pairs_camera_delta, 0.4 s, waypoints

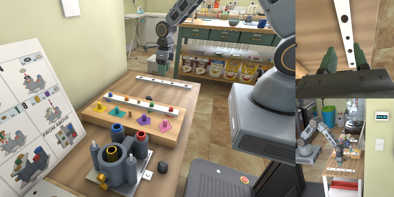R 76 -142 779, -2 84 54, 36 -50 79, 40. Base. Camera 380, 2 -84 -54

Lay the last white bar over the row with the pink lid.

position x=+3 y=+12 z=+18 rotation rx=+0.2 ry=+0.0 rz=-0.1 | base forward=+0 left=+0 turn_left=+0.0
